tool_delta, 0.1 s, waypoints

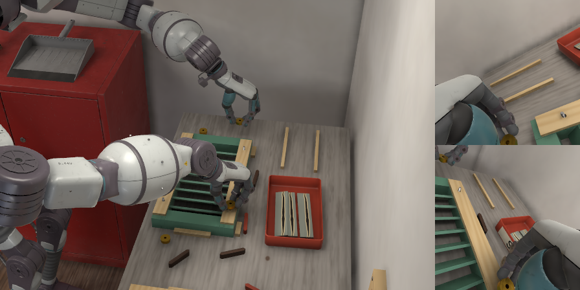R 29 1096 1119, 0 100 -1, 87 0 50, 17, tips 21 37 153, 34 74 154, 9 76 154. L 66 1080 1471, -1 100 -1, -100 -1 -1, 17, tips 21 -35 154, 34 -72 155, 9 -74 154. Base. Camera 1167, 0 63 78, 100 1 0

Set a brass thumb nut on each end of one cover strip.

R499500501499500500484t502510498i499495499m499494498 L535496502500499476485t502485496i498508498m500505498 B500500500
